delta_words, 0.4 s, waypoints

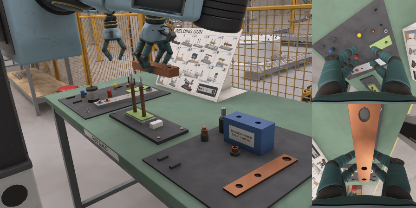R -24 178 868, -13 97 19, -82 0 -57, 29, tips 18 -22 130, 19 23 131, -19 23 131, -19 -22 131. L -212 216 1326, 0 100 0, 100 0 9, 28, tips 19 22 131, 19 -22 131, -19 -22 131, -19 22 131. Base. Camera 381, -3 33 94, 100 9 0

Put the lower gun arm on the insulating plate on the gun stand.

R left 37 down 3 away 15 tipaway 0 close 15t500524490i500463479m500461478r500538479 L left 1 tipaway 0t500500500i500500500m500499500r500500501 B500500500
